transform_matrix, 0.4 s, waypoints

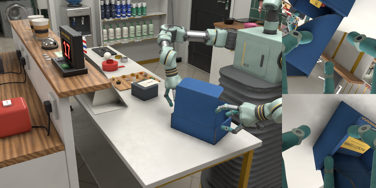R 481 -93 866, -11 27 -96, -37 88 30, 67, tips 0 -42 147, 36 21 147, -36 21 146. L 455 196 927, 32 -83 -45, 32 54 -77, 64, tips 0 41 147, 35 -18 146, -35 -20 147. Base. Camera 1263 981 1531, -43 -80 -42, -88 47 0
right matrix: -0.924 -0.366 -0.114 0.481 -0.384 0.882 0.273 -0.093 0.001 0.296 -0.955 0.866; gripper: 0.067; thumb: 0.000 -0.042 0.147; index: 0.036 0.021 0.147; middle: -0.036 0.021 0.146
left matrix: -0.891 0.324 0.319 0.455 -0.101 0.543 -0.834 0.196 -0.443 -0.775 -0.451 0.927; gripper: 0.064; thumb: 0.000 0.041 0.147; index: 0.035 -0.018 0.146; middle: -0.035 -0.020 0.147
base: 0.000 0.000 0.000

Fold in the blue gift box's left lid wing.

right matrix: -0.925 -0.363 -0.111 0.479 -0.380 0.889 0.257 -0.092 0.005 0.280 -0.960 0.854; gripper: 0.062; thumb: 0.000 -0.041 0.147; index: 0.028 0.018 0.146; middle: -0.037 0.020 0.148
left matrix: -0.881 0.340 0.329 0.473 -0.130 0.495 -0.859 0.150 -0.455 -0.800 -0.391 0.934; gripper: 0.046; thumb: 0.000 0.032 0.145; index: 0.024 -0.014 0.143; middle: -0.023 -0.013 0.144
base: 0.000 0.000 0.001
